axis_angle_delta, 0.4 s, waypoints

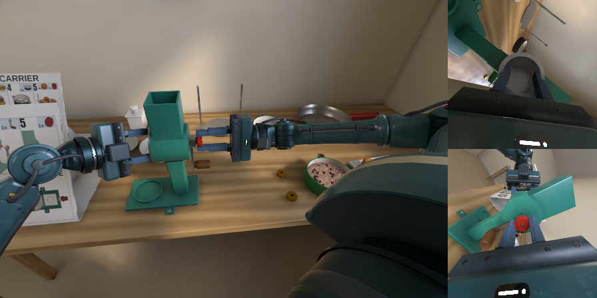R 444 -234 185, 50 87 1, 19 -11 98, 27. L 499 -135 186, 17 -93 -33, 41 -24 88, 45. Base. Head -36 39. Camera 99 -50 471, 63 -46 -63, -59 -81 0

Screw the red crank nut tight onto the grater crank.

right position: -0.1 -0.2 -0.1; rotation: -0.61 -0.78 0.13 0.2; gripper: 4.2
left position: 0.0 0.0 0.0; rotation: -0.83 -0.50 -0.24 0.1; gripper: 4.9
base: 0.0 0.0 0.0
